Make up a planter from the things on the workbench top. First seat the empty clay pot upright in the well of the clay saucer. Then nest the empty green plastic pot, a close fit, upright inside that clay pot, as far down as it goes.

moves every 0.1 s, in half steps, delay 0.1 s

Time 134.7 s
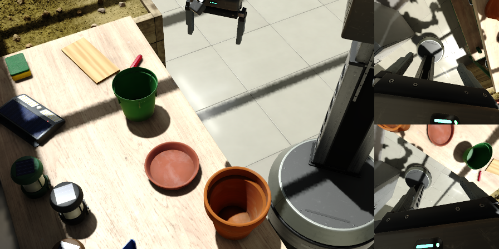C552 R511685461500600500405500532110e514608524 L615689420500600500405500532110e677602412

hold
R500504500 L500504500
R500512500e500514500 L500514500e500514500
R500526500e500528500 L500526500e500528500
R502540499e500540500 L502540499e500540500
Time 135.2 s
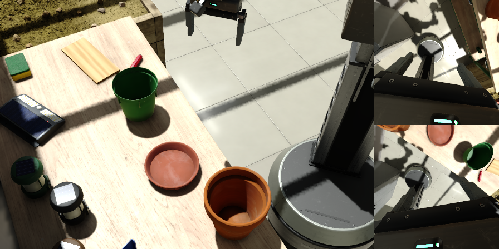C552 R511687462500600500405500532110e514609524 L615691420500600500405500531110e676603412

R502548499e497544499 L500548500e499546498
R500552500e497548499 L500552500e498548496
R500550500e497546499 L500550500e498546496
R500542500e500542500 L502542499e500542500
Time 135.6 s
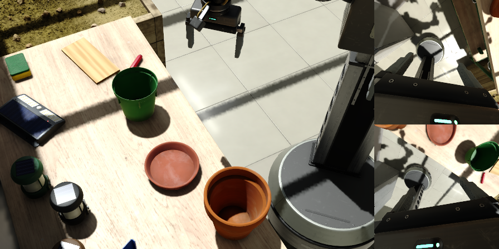C552 R511697461500600500405500532110e514618523 L615702420500600500405500531110e676612412

R500538500e501540502 L503538501e501540502
R501538502e501542502 L501540502e501540502
R501540502e500542500 L500542500e500542500
R500540500e500542500 L500540500e500542500
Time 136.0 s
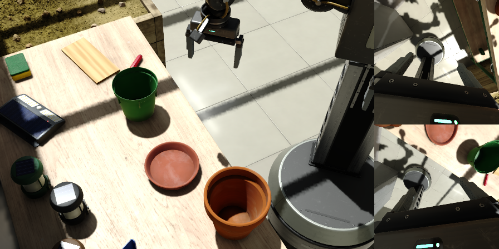C552 R511706462500600500405500532110e514627524 L615711420500600500405500531110e676621412

R500542500e500542500 L500542500e500542500
R502544499e500542500 L500544500e500542500
R502542499e500542500 L502542499e500542500
R500540500e502542499 L502540499e502542499
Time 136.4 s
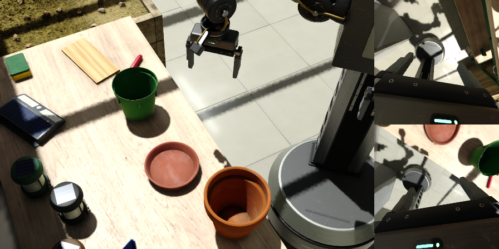C552 R511715461500600500405500532110e513636524 L615720420500600500405500531110e676630412

R500534500e503540501 L500534500e504540503
R500526500e505534502 L500526500e504534507
R500514500 L501514502
L501504502
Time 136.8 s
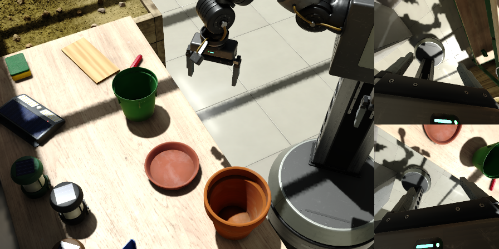C552 R511722461500600500405500532110e514644524 L615726420500600500405500531110e677639412

R503500501
hold
hold
R504502478498498501473e508488482
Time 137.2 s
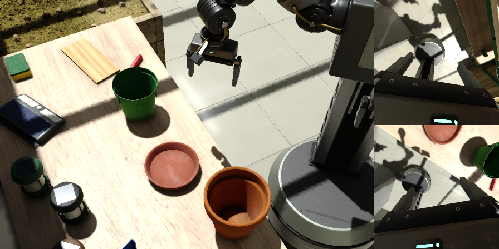C552 R511722461500600500405500532110e514645524 L615726420500600500405500531110e677639412

R508504452e512482459
R514508422496498500500e510484435
R518512399494496501500e506488419
R520514389492494502500
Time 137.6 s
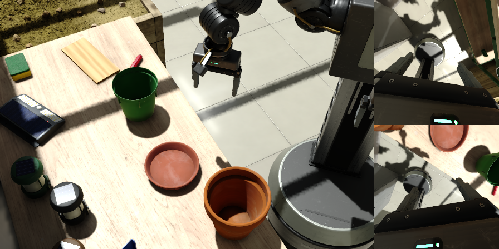C552 R513723450500600498405500530086e516642516 L615726420500600500405500531110e677639412

R519514388492494502500e505506409
R518514390492496502500e497524411
R518516390490496503500e494532410
R518518390490496503500e502530410
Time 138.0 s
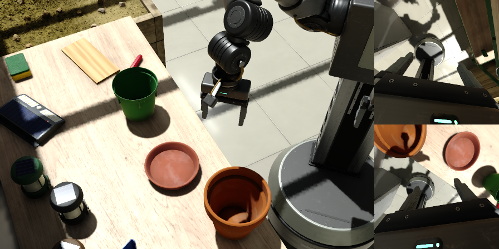C552 R517726426498600493404500527083e517643496 L615726420500600500405500531110e677639412

R520518389491496500500e508532409
R519520388491494500500e515534410
R518524390492494502500e523530412
R516526396490496503500e516544416
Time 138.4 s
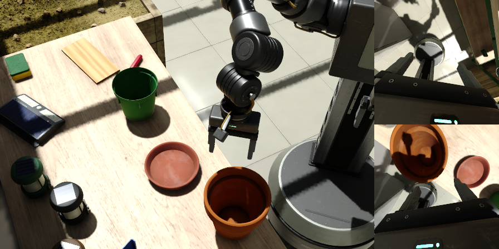C552 R521731403498599488403501523083e519649476 L615726420500600500405500531110e677639412

R515524406490496503500e499574419
R510522431e490584435
R506518456496498502500e490574453
R502510478e493544474
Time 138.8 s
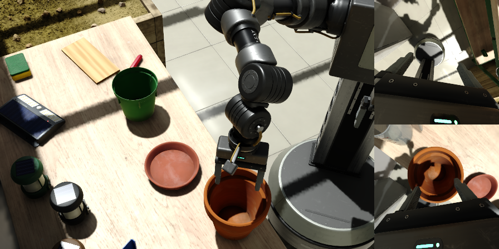C552 R524735386497599483402500521083e520662460 L615726420500600500405500531110e677639412

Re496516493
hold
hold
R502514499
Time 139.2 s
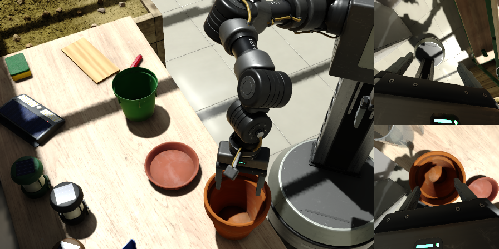C552 R524736384496598482402500520083e520668457 L615726420500600500405500531110e677639412

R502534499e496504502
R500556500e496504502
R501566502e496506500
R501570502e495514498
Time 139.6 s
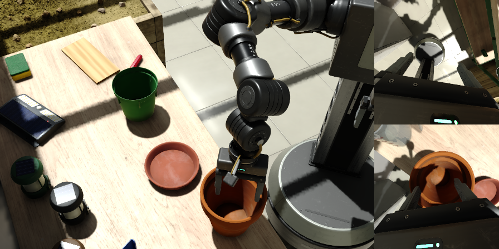C552 R524745384496598483402499520081e519668457 L615726420500600500405500531110e677639412

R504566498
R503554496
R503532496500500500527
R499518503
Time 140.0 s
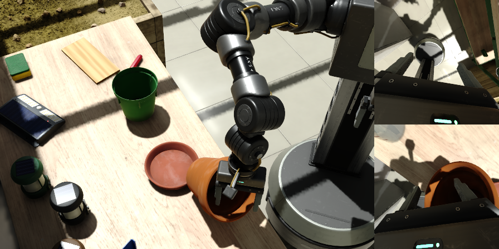C552 R525757384496598483402500520083e518672456 L615726420500600500405500531110e677639412

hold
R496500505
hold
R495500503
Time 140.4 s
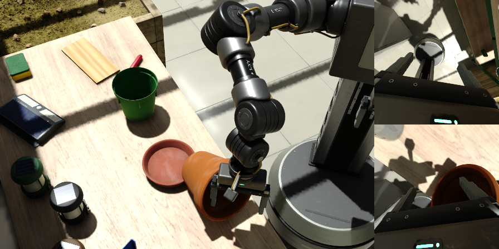C552 R525758384496598483402499520109e518673455 L615726420500600500405500531110e677639412

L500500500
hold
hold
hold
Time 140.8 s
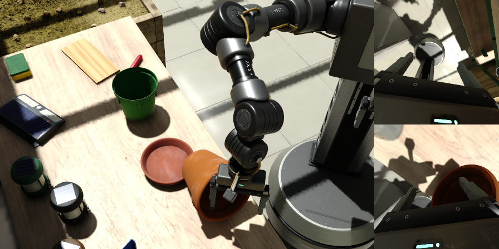C552 R525758384496598483402500519109e518674455 L615726420500600500405500532110e677639412

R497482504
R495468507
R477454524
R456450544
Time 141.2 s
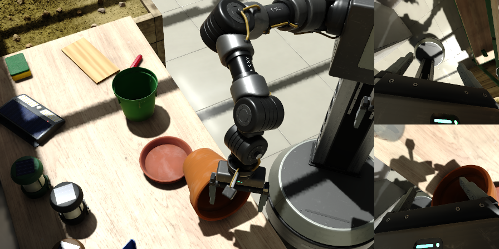C552 R524755385496598483402500519109e518672456 L615726420500600500405500531110e677639412

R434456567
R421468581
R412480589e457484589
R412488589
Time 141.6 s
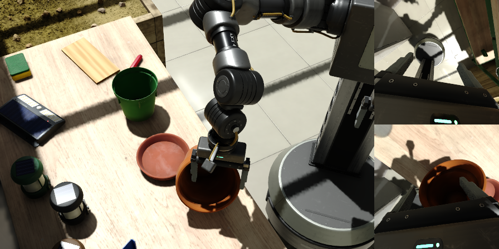C552 R511747398496598482402500519110e511668469 L615726420500600500405500531110e677639412

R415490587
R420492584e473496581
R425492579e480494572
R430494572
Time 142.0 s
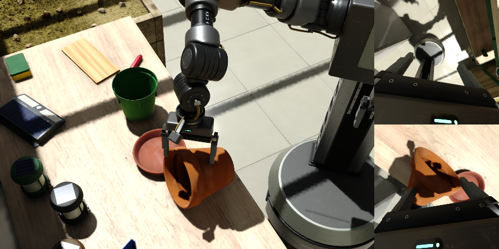C552 R493746416497598482402500520110e504667487 L615726420500600500405500531110e677639412

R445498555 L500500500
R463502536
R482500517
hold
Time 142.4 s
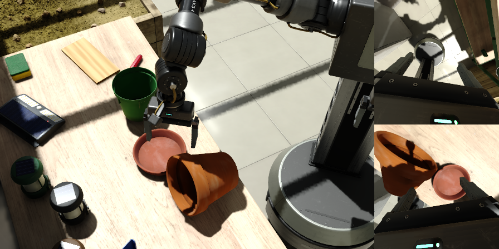C552 R483745426497598482402500520110e501668497 L615726420500600500405500531110e677639412

R502498499
hold
hold
hold
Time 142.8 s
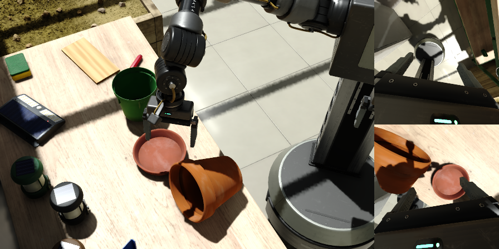C552 R483745426496598482402500520110e501668498 L615726420500600500405500531110e677639412

hold
hold
hold
hold
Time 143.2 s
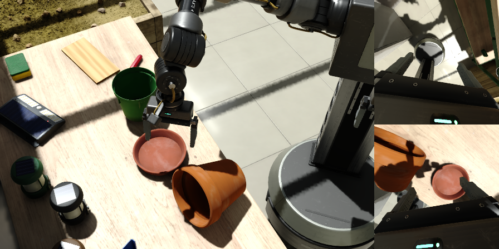C552 R483745426496598483402500520110e501668498 L615726420500600500405500531110e677639412

hold
hold
hold
hold
